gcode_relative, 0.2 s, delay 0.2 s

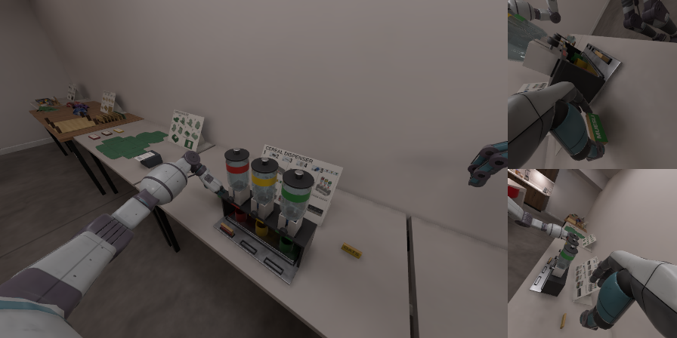R 580 -299 484, 12 22 -97, 48 84 25, 67, tips 21 14 153, 30 101 155, 5 102 155. L 768 474 45, 41 -12 -90, 27 96 0, 42, tips 22 -15 153, 22 -99 155, 9 -54 82. Base. Camera 195 35 688, 76 33 -56, 39 -92 0

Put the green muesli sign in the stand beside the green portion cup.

T2 G91 G1 X-42.6 Y7.4 Z11.6 A0.0 B0.0 C0.0 S26.9
T2 M100 (middle) 0.0 -1.1 -1.3
